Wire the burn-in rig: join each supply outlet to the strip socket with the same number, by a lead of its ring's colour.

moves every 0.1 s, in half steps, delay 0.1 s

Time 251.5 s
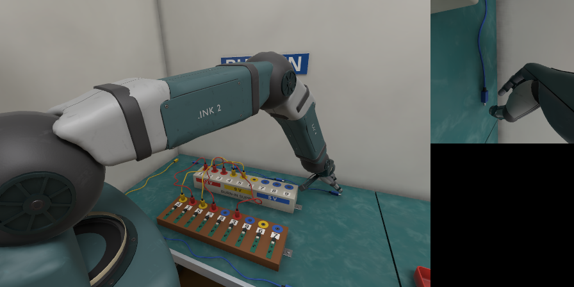C523 R605617414568573492512500599015t515526624i515568626m506543572e522514348

R492522499498488478500m500500502
R492526499498488478500
R494528499499492486500
R497526500
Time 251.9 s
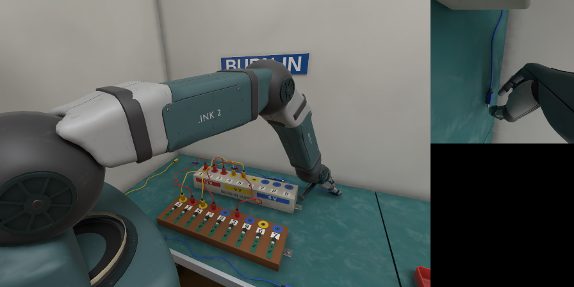C523 R604622413578563497504500600014t515526624i515568626m506543574e522519349

R500518500
R500506500
R499502498500500500500
Rt500505500i500494500
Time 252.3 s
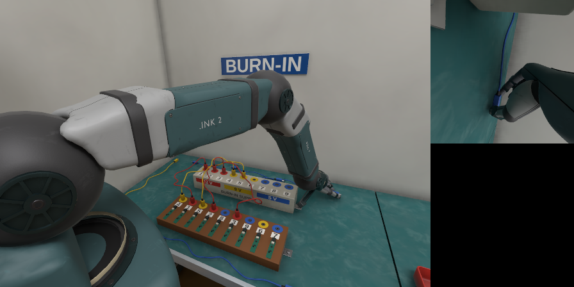C523 R604625413579562497504500600014t515526624i515568626m506543574e522521349

hold
Rt501505500i501493500
Rt501505500i501492500
R500502500t500505500i501492499
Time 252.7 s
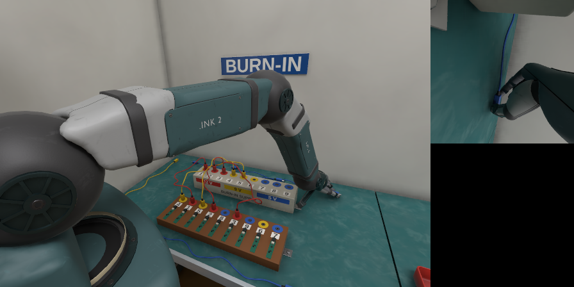C523 R604625414579561497504500600007t515531625i515563627m506543574e522521349

Rt500505500i501490499
Rt500503500i501493499
Rt501505498i502491497
Rt501510496i502487495m500500497
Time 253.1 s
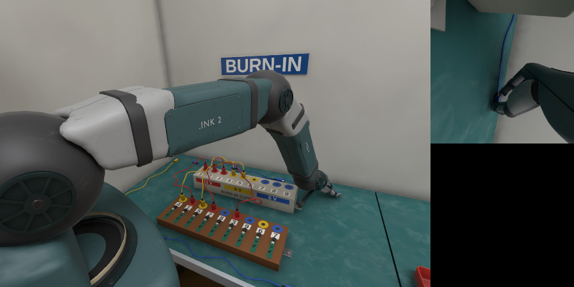C523 R604624414579561497504500600002t515533625i516558627m506543574e522521349

Rt502514495i503485494
Rm500500497
R502496499501504507500m500500497
R502492499502508516500m500500497
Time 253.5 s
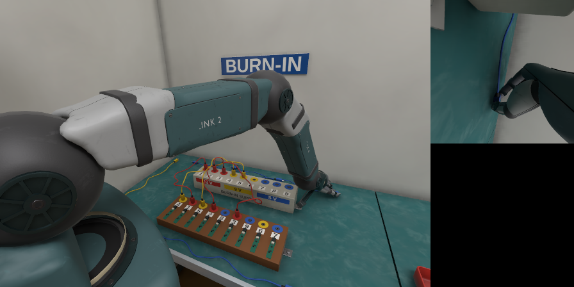C523 R604624414578563497505499600000t515535624i517557626m506543570e522520349

R503484500504512522500t502511497i502488496m500500497
R504476502505514526500t501507498i500493498m500500497
R504474502505518529500t502506498i500494498m500500497
R507474502505518529500
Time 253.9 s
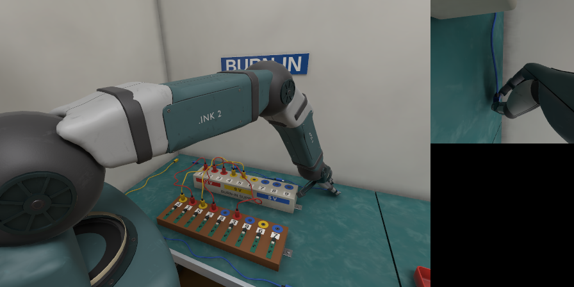C523 R604621414564576492515498599001t515534624i516557626m506544566e522516349

R507474502504518528500m500501498
R506476501504518528500m500501499
R503482500503516520500
R503488500501510514500
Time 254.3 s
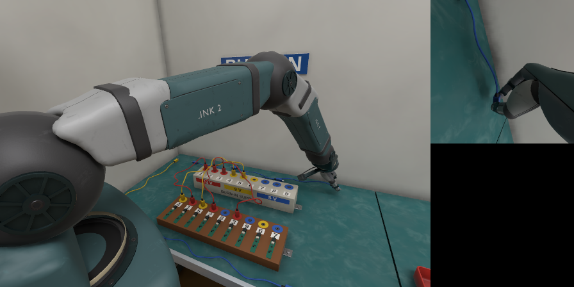C523 R604617414548587487528499596002t515533624i516556626m506544565e523513348

R501494502501506507500
hold
hold
hold
R499478498503504500500t502511497i501491497
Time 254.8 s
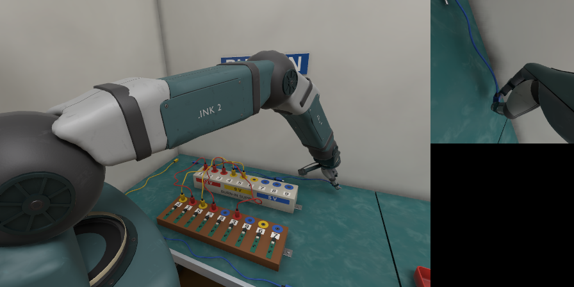C523 R604616414545588486530500595002t515533624i516556626m506545565e523513348

R499452498508508504500m500500499
R499420498511512507500
R496400498515516509500t502511497
R497386500517518509500m500500499
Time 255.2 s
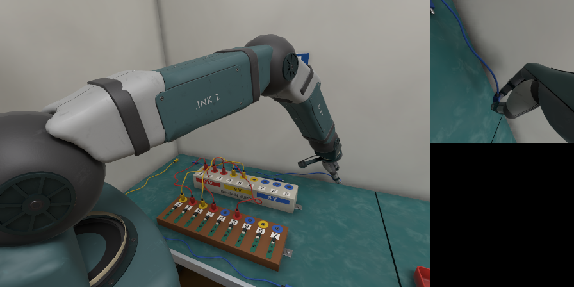C523 R604604414541590488537495593002t515534624i516556626m506545564e521500346

R496384498517518509500t502513496i502488496
R496382498517518509500t502511497i501490497
R496382498517518509500
R496384498517518509500
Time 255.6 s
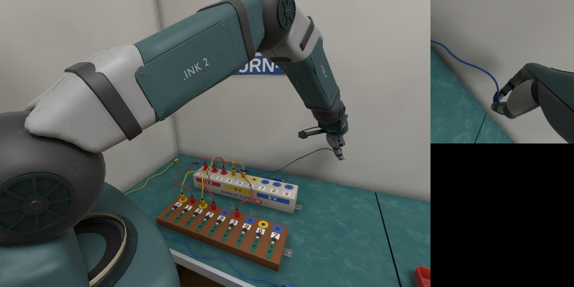C523 R602580414534594496550486586001t515534624i516556626m506545563e516483341

R496384498519518511500
R496384498519518511500
R496384498519518511500
R498384497517518509500
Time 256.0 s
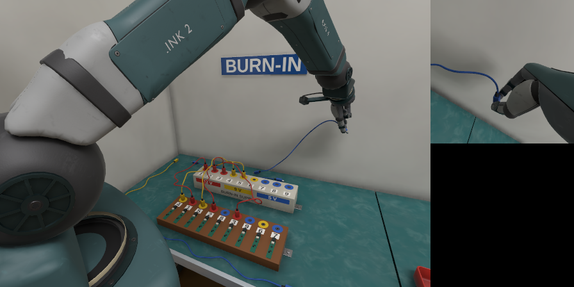C523 R601555414527596504562479576001t515534624i516556626m506545563e510471335

R499386496519518511500
R504392492520520510500
R515406483521522511500
R535444467521526511500
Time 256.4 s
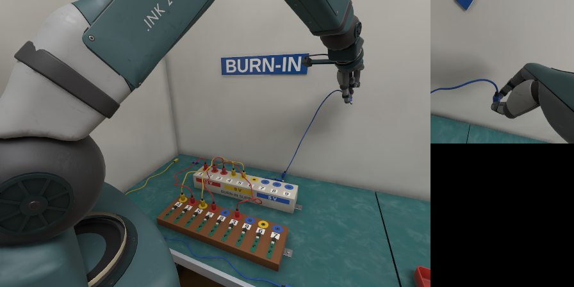C523 R601532413521597515573474563001t515534624i516556626m506545563e505463330

R556484454521530511500
R567522446523530510500
R559546442522530508500
R513558455525526509500t503512496i502489496
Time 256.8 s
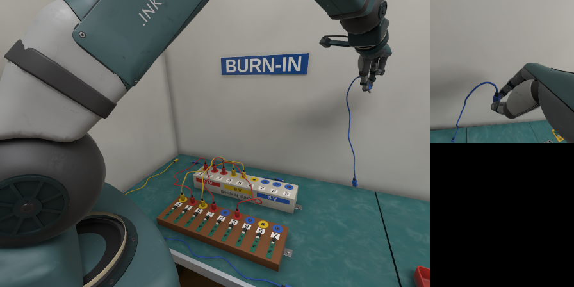C523 R612530404518595526587472541001t515534624i516556626m506545563e510465327

R463562475525520509500t503511497i502490497
R424558493522512508500
R404554504522506508500
R398552508520504510500t502512496i501489496
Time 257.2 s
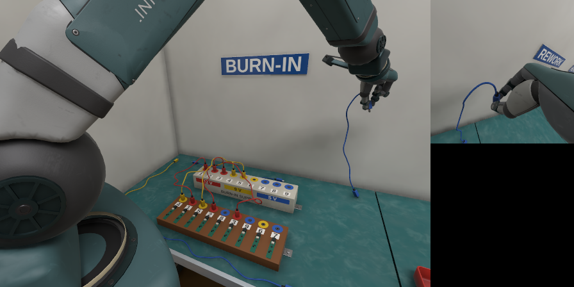C523 R603542400516590540593472525001t516534624i516557626m506545563e505460325

R396552512520504510500t502511497i501490496
R396552512520502510500t502513496i502488496
R397552514520502512500t502511497i502490497m500501499
R397552514520500512500
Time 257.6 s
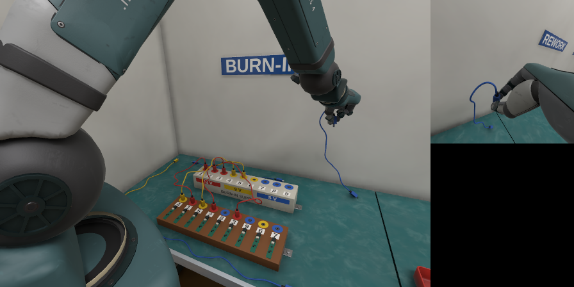C523 R581553402511584553595475518001t516534624i516556626m506545563e499457326

R401558513519500511500
R420576511515500509500i501490496
R442594510509498508500
R466608506505500506500
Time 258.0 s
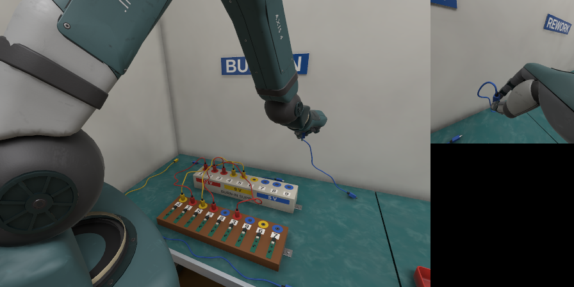C523 R563567405505577563597480516002t516534624i516556626m506546562e500461333

R485610504502500503500
R496608501
R498602501
R500582500
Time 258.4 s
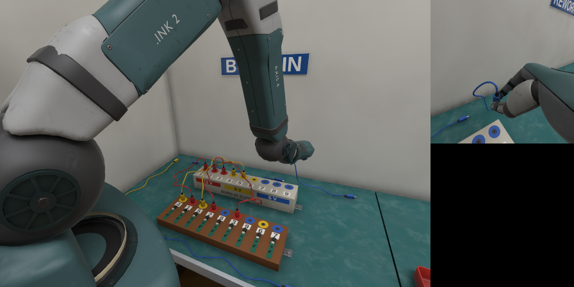C523 R560590405504576564597482516002t516534624i516556626m506546562e509477343

R500558500
R502530499
hold
hold
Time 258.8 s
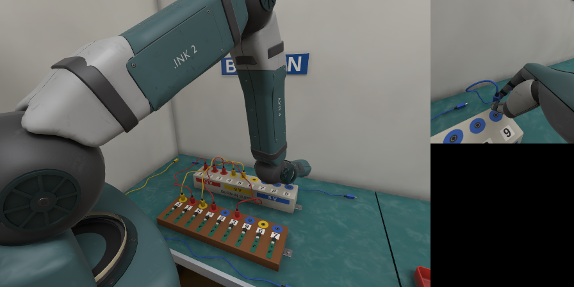C523 R560600405504576564597482516002t516534624i516556626m506546562e512483346

hold
hold
R499510498500498497500
R499520498501498494500
R500524500
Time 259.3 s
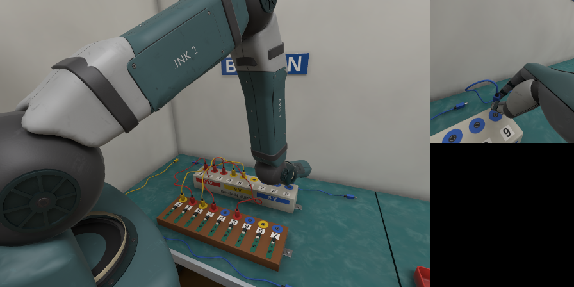C523 R560602405504576564597481516002t516534624i516556626m506546562e513485346

R500522500
R499518498
R499514498
R500510500
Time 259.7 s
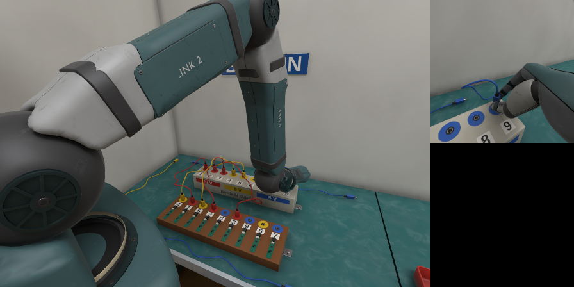C523 R560606405505576565596480517002t516534624i516556626m506546562e514489348

R500510500
Rt502513495i502489496
Rt501516494i502486495
Rt501517494i503484494
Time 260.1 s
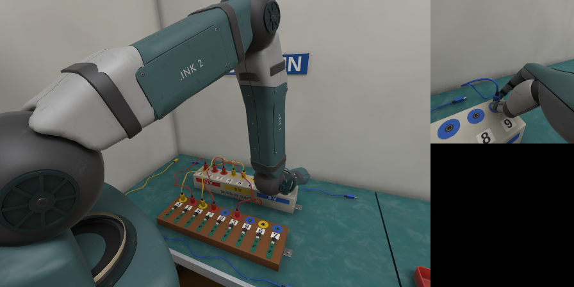C523 R560607405505576565596479516001t517535624i516557626m506546562e514490348

Rt501519493i503482493
Rt502523490i505476489
R498506501t502526489i505474488
R496508501
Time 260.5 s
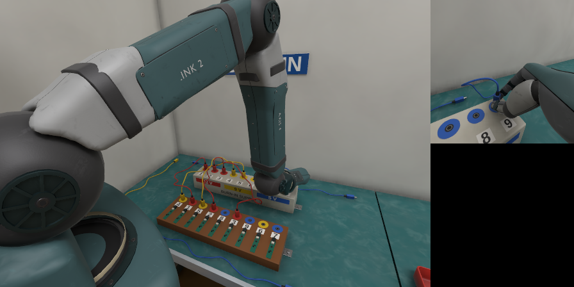C523 R560607405505576565596479516000t517536624i516557626m506546562e514490348

R497510500
R497512500
Ri505473487
R498510501
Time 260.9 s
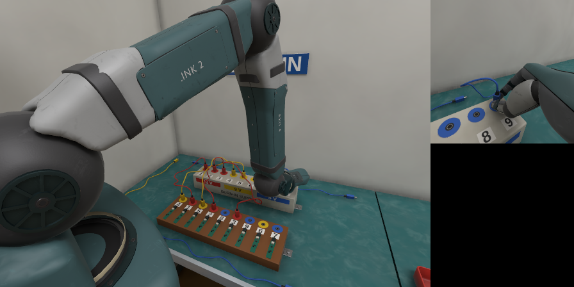C523 R559607405505576565596479516000t517536624i516557626m506546562e514491348

hold
hold
R497506500t501519492i503479491
R497502500t500507498i501493498
